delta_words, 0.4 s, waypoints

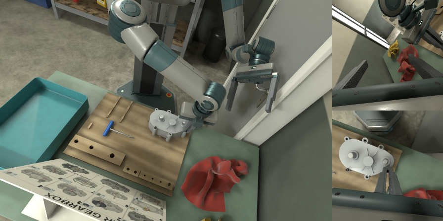R 210 680 421, -3 99 14, 99 4 -12, 8. L 375 489 413, -28 36 -89, -57 68 46, 128. Base. Camera 757, 14 79 59, 98 -18 0

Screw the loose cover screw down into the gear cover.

R up 1 tipnear 2 cw 61 tipleft 9 close 8 L right 0 tipaway 0 B500500500
